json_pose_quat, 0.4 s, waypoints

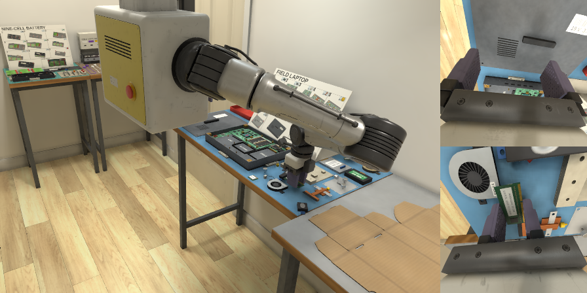R 380 -246 37, 2 5 -100, 100 0 2, 29. L 440 392 125, 0 0 -100, 100 -8 0, 94. Base. Camera -433 -840 624, 57 70 -44, 79 -62 3
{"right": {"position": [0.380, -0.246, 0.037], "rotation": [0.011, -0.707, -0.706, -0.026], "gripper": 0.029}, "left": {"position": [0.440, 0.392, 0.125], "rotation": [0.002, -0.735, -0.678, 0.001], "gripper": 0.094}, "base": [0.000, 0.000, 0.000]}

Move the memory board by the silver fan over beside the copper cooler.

{"right": {"position": [0.404, -0.243, 0.032], "rotation": [0.000, -0.721, -0.693, 0.000], "gripper": 0.024}, "left": {"position": [0.439, 0.391, 0.124]}}
